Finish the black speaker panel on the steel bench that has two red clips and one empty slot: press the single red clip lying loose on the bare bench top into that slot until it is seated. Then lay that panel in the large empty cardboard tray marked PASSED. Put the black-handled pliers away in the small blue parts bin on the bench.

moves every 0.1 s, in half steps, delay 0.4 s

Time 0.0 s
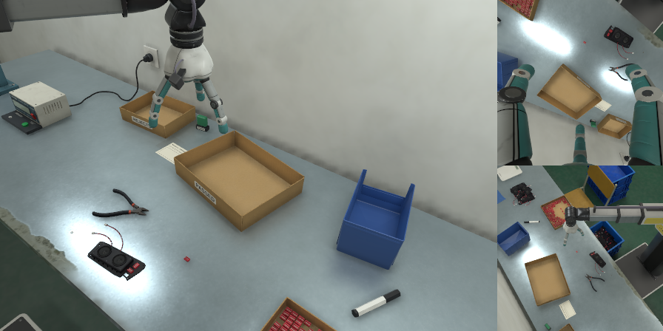C539 R473596412500600499419500558142t500418647i571541647m429541647e451535403

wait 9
R500500500500502500500
R497500496502508496500t500504500i497498500m503498500
R494500494504516493500t500507500i494497500m506497500
R489498490506526489500t500510500i492495500m508495500
R489498487507532488500t500510500i491495500m509495500
R487498486507534488500t500508500i491495500m509495500
R487496486507536488500t500506500i491495500m509495500
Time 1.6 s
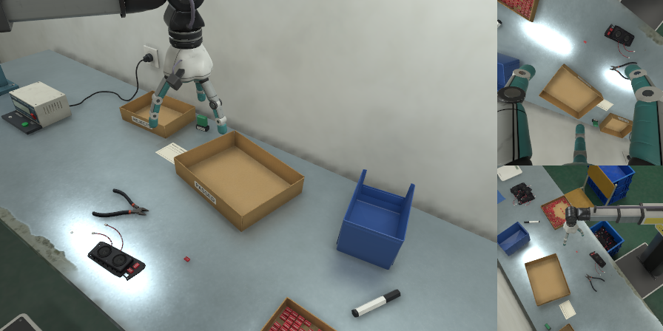C539 R473596412501600500420501560142t500419647i570540647m430540647e450535402

R488496485509536487500t500505500i491495500m509495500
R490494485511536488500t500506500i491495500m509495500
R490494485511534488500t500507500i491495500m509495500
R489494487510534489500t500507500i491494500m509494500
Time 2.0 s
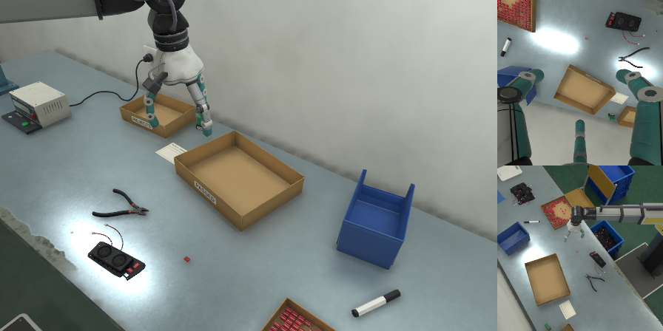C539 R471596410511599503438504578117t500433647i557533647m443533647e443535398

R487494486512536490500t500508500i490494500m510494500
R488492485514536491500t500508500i490494496m510494496
R488492485514534491500t500508500i490494492m510494492
R487492486514534491500t500508500i491495489m509495489
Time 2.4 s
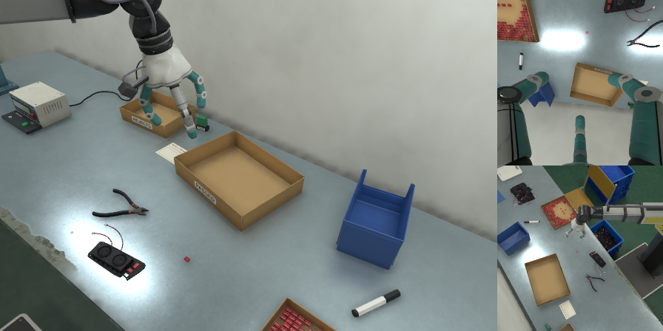C539 R468595407521597507461502592095t500441647i547527647m453527647e434535393

R487492486515534492500t500508497i491495489m509495489
R488492485517534493500t500509493i491495493m509495493
R490492485516534495500t500510490i491495497m509495497
R490492485516534495500t500510489i495497499m505497499
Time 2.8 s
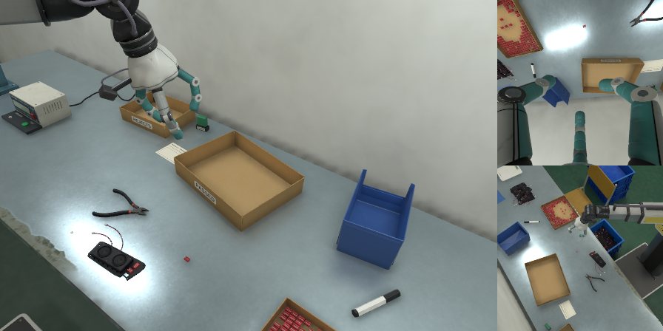C539 R466593404530595510486494599068t500451647i533519641m467519641e426535389

R487492486516534495500t500510493i495497500m505497500
R488492485518534496500t500509496
R488492485518534496500t500508499
R490492485518534496500t500506499
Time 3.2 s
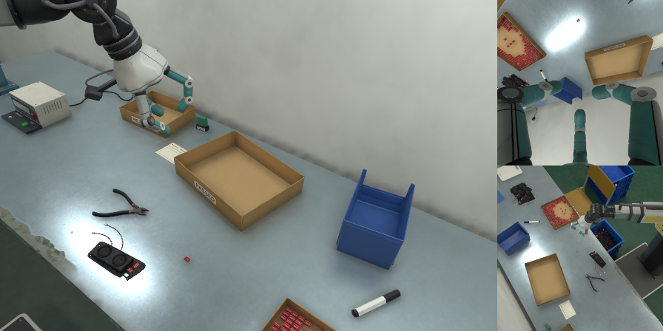C539 R464591401537592512511483598043t500463638i523513633m477513633e419535385

R487492486519534499500t500500501
R487494486519534499500t500503500
R488494485519532499500
R490494485521532500500
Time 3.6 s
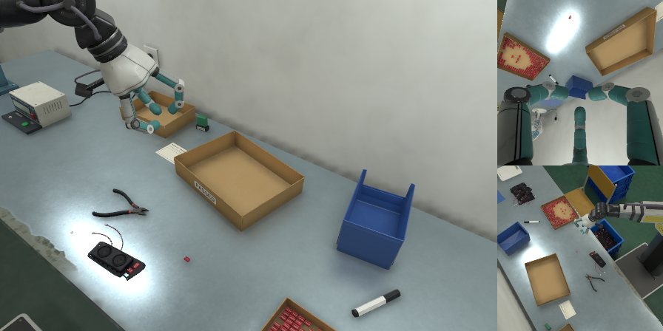C539 R461590397543589514535470589030t500474633i519511633m481511633e413535381

R490494485520532501500
R490496485520532501500
R489496487519530503500
R490498488516526504500
